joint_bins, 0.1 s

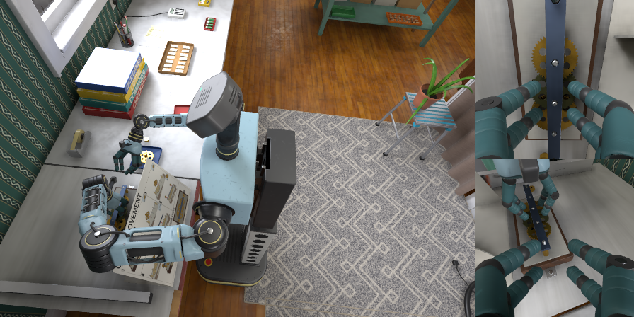R joints 15 30 -19 99 -103 68 -146, 526 -97 128, 24 79 -57, 96 -29 0, 30, tips 18 -23 131, 19 23 131, -19 22 131, -19 -23 131. L joints 93 17 -118 81 96 -63 63, 523 66 80, 0 0 -100, -100 -1 0, 30, tips 18 23 131, 19 -24 131, -19 -23 131, -19 23 131. Torso joints 737. Base. Camera 59 430 1166, -1 -53 -85, -99 -9 7

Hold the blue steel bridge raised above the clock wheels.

128 128 128 128 128 128 128 67 128 128 128 128 128 128 128 128 128 128 128 128 128 128 128 128 128 128 128 68 128 128 128 128 128 128 128 128 128 128 128 128 128 128 128 128
